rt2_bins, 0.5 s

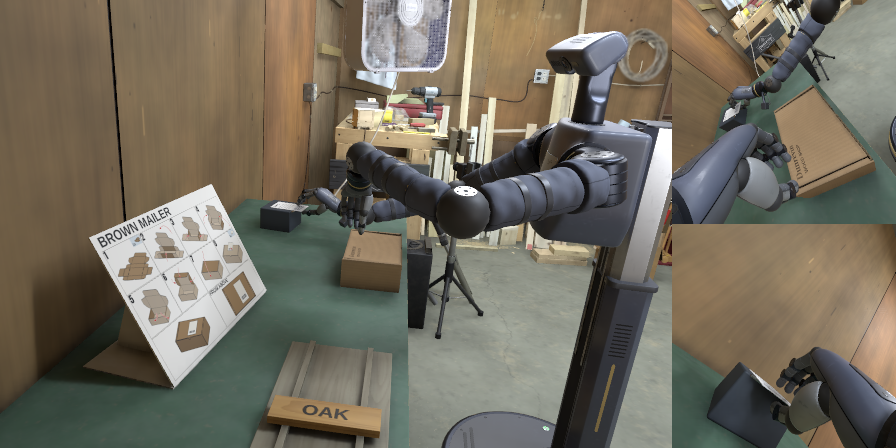R 814 -312 80, 84 -22 -50, 50 -4 86, 20, tips 15 30 124, 21 64 125, 4 64 125, -13 65 122, -28 67 109. L 560 91 169, -1 2 -100, -17 99 2, 25, tips 15 -26 124, 21 -67 125, 4 -67 125, -13 -68 122, -28 -69 109. Base. Camera 417 1315 579, 16 -94 -31, -98 -19 6

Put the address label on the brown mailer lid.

0 128 128 129 128 128 128 236 128 131 128 128 122 128 128 124 128 128 121 128 128 122 128 128 128 128 128 128 128 188 128 128 128 128 128 128 128 128 128 128 128 128 128 128 128 128 128 128
